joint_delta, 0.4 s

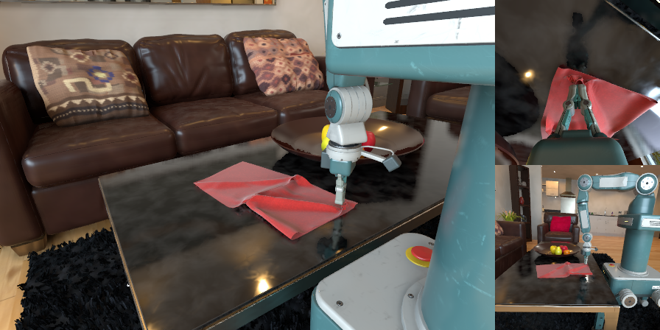R joints 18 82 110 -1 -12 135, 329 -99 473, 0 0 -100, -47 88 0, 0. Base. Camera -49 347 790, 80 -46 -38, -52 -85 -5

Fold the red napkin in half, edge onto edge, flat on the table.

R525515507500478475500 B500500500
